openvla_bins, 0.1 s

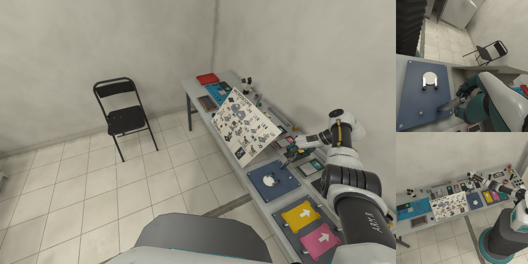R 483 114 714, 1 65 76, -97 -18 16, 19, tips 15 30 125, 24 64 125, 6 64 125, -10 40 64, -22 39 58. Base. Camera 783, 0 -65 -76

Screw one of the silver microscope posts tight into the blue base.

127 129 128 128 141 144 23 128 128 128 128 128 128 128 128 128 128 128 128 128 128 128 128 128 128
